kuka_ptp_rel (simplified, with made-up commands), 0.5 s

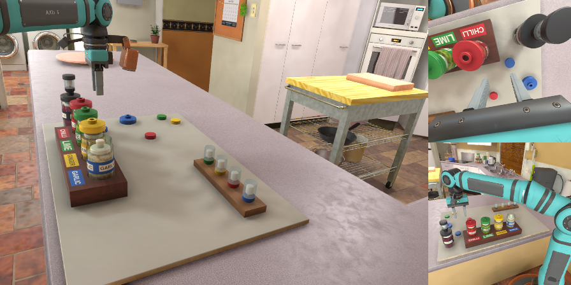R joints -49 -1 90 0 91 45, 441 438 167, 0 0 -100, -7 100 0, 44. Camera 345 -563 432, 42 82 -40, 90 -42 9

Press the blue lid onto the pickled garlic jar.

PTP_REL {A1 0.54, A2 8.87, A3 -4.74, A4 0.00, A5 -4.19, A6 -0.51}
